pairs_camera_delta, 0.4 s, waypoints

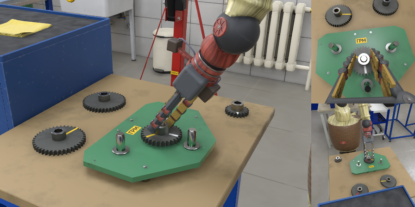R 14 38 859, -47 61 64, 55 -36 75, 43. Camera 480, 0 -90 -43

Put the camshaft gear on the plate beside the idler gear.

position x=+2 y=-4 z=-2 rotation rx=-0.1 ry=+0.0 rz=+0.0 grip=+2
